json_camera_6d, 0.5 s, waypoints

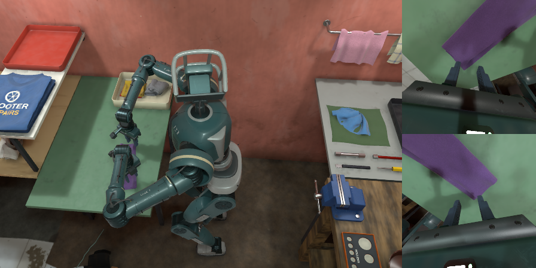R -353 41 1763, 3 61 79, -84 -41 35, 39. L -332 205 1634, 2 61 79, 71 -56 42, 39. Base. Camera 2274, -1 -61 -79
{"right": {"position": [-0.353, 0.041, 1.763], "rotation": [-0.539, 0.676, -0.503, -0.842, -0.414, 0.346], "gripper": 0.039}, "left": {"position": [-0.332, 0.205, 1.634], "rotation": [-0.702, -0.554, 0.448, 0.712, -0.563, 0.419], "gripper": 0.039}, "base": [0.000, 0.000, 0.000]}

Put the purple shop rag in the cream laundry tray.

{"right": {"position": [-0.378, 0.034, 1.768], "rotation": [-0.898, 0.353, -0.262, -0.439, -0.690, 0.576], "gripper": 0.042}, "left": {"position": [-0.353, 0.218, 1.624], "rotation": [-0.975, -0.171, 0.142, 0.222, -0.787, 0.576], "gripper": 0.042}, "base": [0.000, 0.000, 0.000]}
